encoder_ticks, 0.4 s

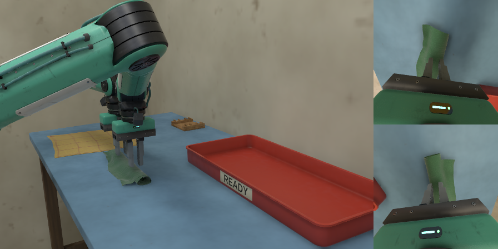R joints 116 26 -119 109 108 -67 -14, 521 -84 44, -1 0 -100, -100 5 1, 16. L joints 94 25 -93 106 93 -88 -11, 524 37 44, 0 0 -100, 100 -4 0, 16. Torso joints 477. Base. Camera 167 -1017 397, 47 85 -25, 87 -50 -3
3370,2341,690,3291,3280,1283,1891,16,3123,2329,990,3249,3111,1049,1918,16,477,0,0,2048

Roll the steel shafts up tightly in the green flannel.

3370,2339,670,3338,3255,1314,1935,16,3115,2335,970,3293,3095,1071,1956,16,476,0,0,2048
